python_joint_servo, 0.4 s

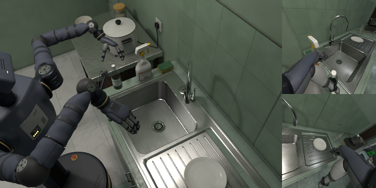R joints 115 5 -83 86 -103 95 -100, 520 83 551, 0 0 -100, 100 0 0, 96, tips 15 -12 123, 21 106 124, 4 106 125, -13 107 122, -28 104 102. L joints 95 137 -91 103 130 -65 -10, 229 566 397, 20 -57 -80, -94 -34 0, 96, tips 15 12 123, 21 -106 124, 4 -106 125, -13 -107 122, -28 -104 102. Torso joints 676. Camera 838 -392 1390, -28 58 -77, 94 33 -9
right.servo_j([2.001, 0.086, -1.457, 1.506, -1.792, 1.650, -1.742])
right.gripper.move(0.096)
right.move_thumb(0.015, -0.012, 0.123)
right.move_index(0.021, 0.106, 0.124)
right.move_middle(0.004, 0.106, 0.125)
right.move_ring(-0.013, 0.107, 0.122)
right.move_little(-0.028, 0.104, 0.102)
left.servo_j([1.663, 2.398, -1.585, 1.805, 2.264, -1.137, -0.174])
left.gripper.move(0.096)
left.move_thumb(0.015, 0.012, 0.123)
left.move_index(0.021, -0.106, 0.124)
left.move_middle(0.004, -0.106, 0.125)
left.move_ring(-0.013, -0.107, 0.122)
left.move_little(-0.028, -0.104, 0.102)
torso.move(0.676)

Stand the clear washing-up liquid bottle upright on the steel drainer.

left.servo_j([1.647, 2.362, -1.591, 1.872, 2.233, -1.045, -0.097])
